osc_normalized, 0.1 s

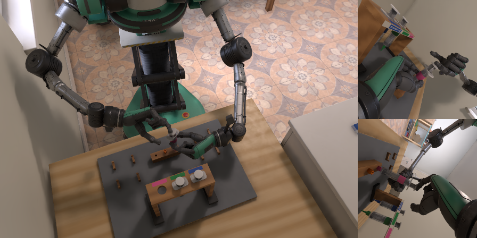R 592 -23 194, 76 61 -24, -63 78 1, 26, tips 13 19 124, 19 74 125, 7 45 62, -10 44 56, -21 37 54. L 578 14 120, -52 -85 -8, -85 53 -2, 8, tips 16 -31 124, 15 -65 125, 6 -44 64, -10 -42 57, -21 -38 54. Base. Camera 1027 -22 1000, -52 6 -85, 17 98 -3

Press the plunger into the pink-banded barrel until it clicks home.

[0.000, -0.003, -0.018, 0.000, 0.000, 0.000, 0.43, 0.000, 0.000, 0.000, 0.000, 0.000, 0.000, 0.000, 0.000, 0.000, 0.000, 0.000, 0.000, 0.000, 0.000, 0.000, 0.000, 0.000, 0.000, 0.000, 0.000, 0.000, 1.00, 0.000, 0.000, 0.000, 0.000, 0.000, 0.000, 0.000, 0.000, 0.000, 0.000, 0.000, 0.000, 0.000, 0.000, 0.000, 0.000, 0.000, 0.000]
